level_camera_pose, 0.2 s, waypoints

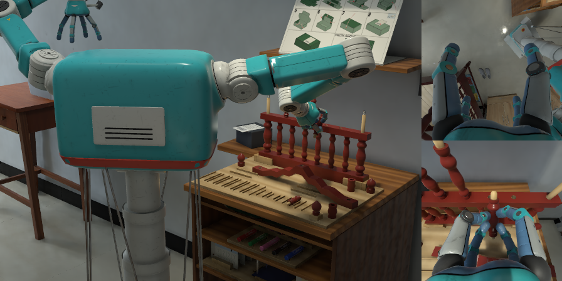R 360 522 1860, 55 56 62, 27 59 -76, 18, tips 0 -12 122, 19 0 122, 0 20 121, -13 0 122. L -463 242 2003, 0 100 0, 99 0 -11, 126, tips 0 73 123, 73 0 123, 0 -73 123, -73 0 123. Base. Camera 746, 0 30 95, 100 1 0
R590630715555556562527559424018t500500500i500500500m500500500r500500500 L384560751500600500599500489126t500500500i500500500m500500500r500500500 B500500500

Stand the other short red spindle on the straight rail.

R593626719560541568534564431003t499506497i493499496m497489495r511499494
